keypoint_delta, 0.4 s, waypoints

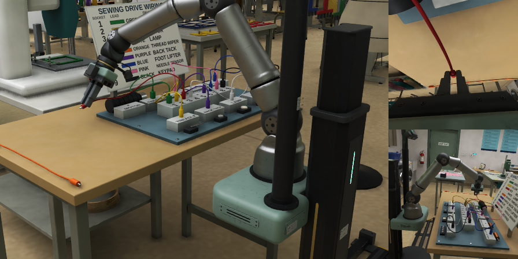R -337 453 1480, -45 82 -36, 65 2 -76, 12. Base. Camera 539, 0 34 94, 100 -1 0

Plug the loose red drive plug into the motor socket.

R495384500574537530565536557 B500500500
